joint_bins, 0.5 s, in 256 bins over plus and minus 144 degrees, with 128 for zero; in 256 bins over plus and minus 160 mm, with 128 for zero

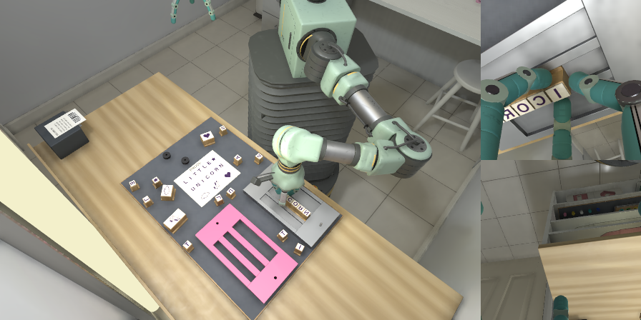R joints 111 36 -79 107 -117 136 115, 423 -158 236, 0 0 -100, 0 100 0, 142, tips 0 -82 147, 71 41 147, -71 41 147. L joints 97 112 -88 126 -131 123 -79, 207 535 54, -1 2 -100, 64 -77 -3, 21, tips 0 17 146, 18 -8 147, -17 -8 147. Torso joints 258. Base. Camera 383 967 882, -6 -57 -82, -99 13 -1

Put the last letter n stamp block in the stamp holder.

128 128 128 128 128 128 128 255 128 128 128 128 128 128 128 128 128 129 123 133 131 128 136 130 53 128 131 129 128 127 128 127 127 128 128 128 128 128
